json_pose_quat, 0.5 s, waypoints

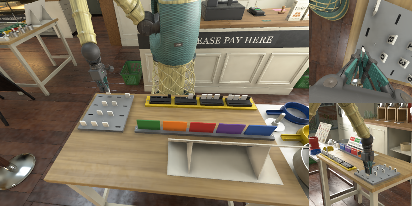R 540 -485 880, 0 0 -100, 99 -12 0, 5. Base. Camera 1239 -171 1408, -72 -2 -69, 2 100 -6
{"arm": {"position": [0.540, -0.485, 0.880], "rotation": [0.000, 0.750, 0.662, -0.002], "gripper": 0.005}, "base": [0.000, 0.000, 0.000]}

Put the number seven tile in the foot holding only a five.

{"arm": {"position": [0.552, -0.392, 0.921], "rotation": [0.013, 0.750, 0.661, -0.002], "gripper": 0.000}}
